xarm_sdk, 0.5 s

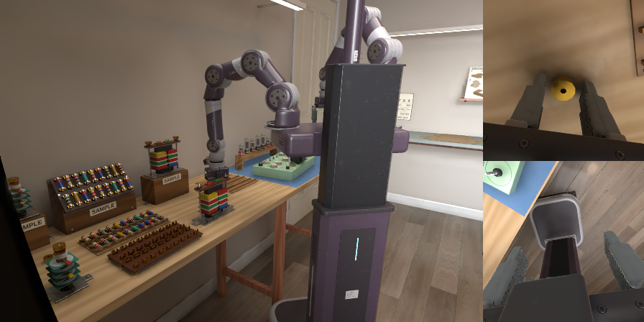R 335 -101 303, 0 0 -100, 0 -100 0, 94. L 218 423 19, -1 0 -100, 26 -97 0, 42. Base. Camera -1015 508 498, 95 -15 -26, -15 -99 0
right.set_servo_cartesian([335.1, -101.3, 303.1, 179.9, 0.1, 0.0])
right.set_gripper_position(850)
left.set_servo_cartesian([217.8, 422.7, 18.6, -179.9, 0.4, 15.1])
left.set_gripper_position(376)
base.move(0.0, 0.0, 0.0)

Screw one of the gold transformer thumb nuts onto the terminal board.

right.set_servo_cartesian([335.2, -101.2, 303.0, 179.9, 0.1, 0.0])
left.set_servo_cartesian([217.9, 423.0, 18.2, -179.6, 0.0, 15.1])
left.set_gripper_position(132)
base.move(-0.1, 0.1, 0.0)
